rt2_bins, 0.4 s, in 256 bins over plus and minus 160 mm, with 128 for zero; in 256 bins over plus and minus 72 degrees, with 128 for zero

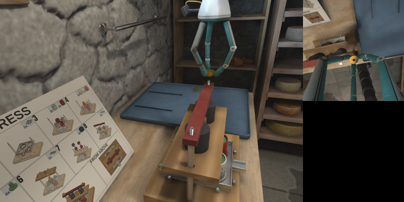R 454 22 260, 0 0 -100, -71 -70 0, 22, tips 0 -17 198, 16 9 199, -15 9 198. Base. Camera 428 622 453, 31 -85 -43, -95 -31 -6

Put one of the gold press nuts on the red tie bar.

0 128 127 124 128 128 128 244 128 128 128 128 128 128 128 128 128 128 128 128
